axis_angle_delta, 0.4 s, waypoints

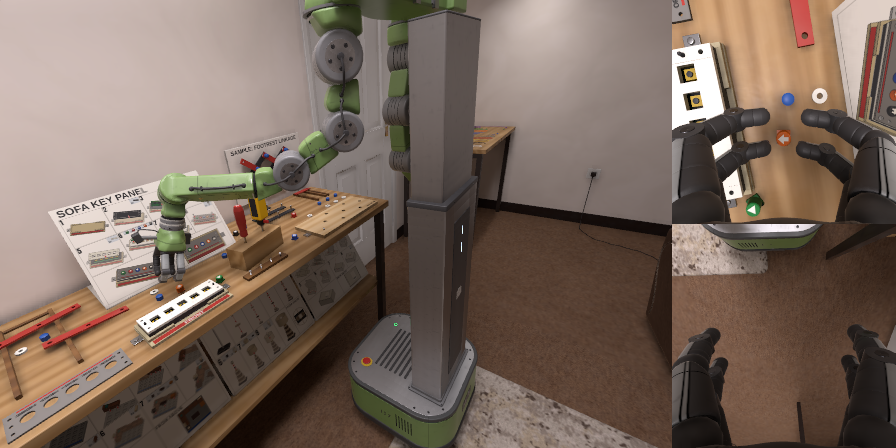R 67 -423 639, -1 0 -100, 100 -1 -1, 126, tips 18 -74 147, 18 74 147, -18 74 147, -18 -74 147. L 455 629 875, 8 36 -93, 98 -21 0, 27, tips 18 23 130, 18 -21 130, -18 -20 130, -18 20 130. Base. Camera -381 857 1330, 59 -69 -43, -78 -62 -9

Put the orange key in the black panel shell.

right position: 0.0 0.0 0.0; rotation: -0.29 -0.72 -0.63 0.1; index: 0.0 0.0 0.0; middle: 0.0 0.0 0.0; ring: 0.0 0.0 0.0
left position: 0.0 -0.2 -4.0; rotation: -0.13 0.71 -0.70 0.1; gripper: 2.8; thumb: 0.0 0.0 0.0; index: 0.0 -0.1 0.1; middle: 0.0 -0.2 0.1; ring: 0.0 0.2 0.1
base: 0.0 0.0 0.0
